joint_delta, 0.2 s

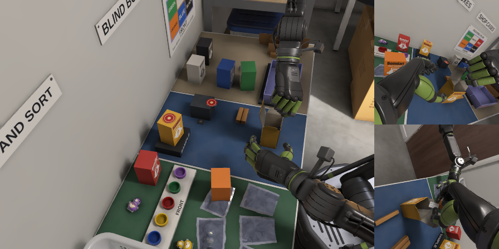R joints 104 41 -105 110 103 -39 -42, 464 -43 137, 38 6 -92, -15 99 1, 7, tips 17 29 107, 19 57 108, 7 44 67, -10 41 60, -21 40 54. L joints 42 42 -47 96 106 -37 19, 507 45 112, -23 -88 -41, -95 30 -9, 72, tips 15 -3 124, 21 -90 126, 4 -90 125, -12 -91 122, -27 -93 108. Torso joints 352. Base. Camera 731 528 789, -1 -66 -75, -99 10 -7

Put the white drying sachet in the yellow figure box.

R481495490485501515467497t500502499i501496498m500500500r500500499l500500500 L520452487441536437405500t500500500i500500499r500500500l500500500 B500500500
